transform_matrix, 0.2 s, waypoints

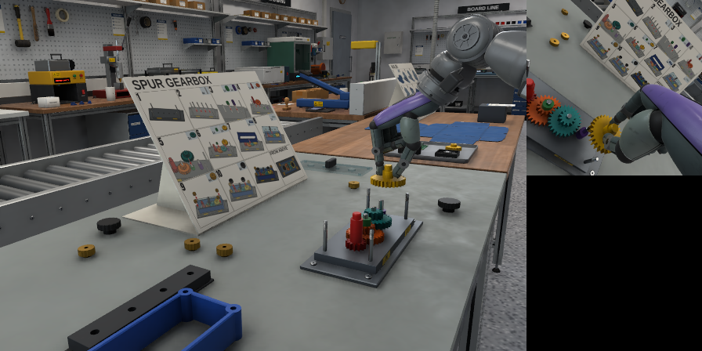R 653 42 957, 0 0 -100, 94 34 0, 0, tips 15 38 122, 15 65 123, 7 32 71, -8 29 64, -17 31 56. Base. Camera 218 649 1137, 77 -59 -25, -61 -79 -2
matrix: -0.342 0.940 -0.004 0.653 0.940 0.342 -0.004 0.042 -0.003 -0.005 -1.000 0.957; gripper: 0.000; thumb: 0.015 0.038 0.122; index: 0.015 0.065 0.123; middle: 0.007 0.032 0.071; ring: -0.008 0.029 0.064; little: -0.017 0.031 0.056
base: 0.000 0.000 0.000

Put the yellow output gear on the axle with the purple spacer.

matrix: -0.345 0.939 -0.004 0.649 0.939 0.345 -0.002 0.063 -0.001 -0.005 -1.000 0.943; thumb: 0.017 0.054 0.116; index: 0.017 0.051 0.119; ring: -0.008 0.029 0.063; little: -0.016 0.031 0.058
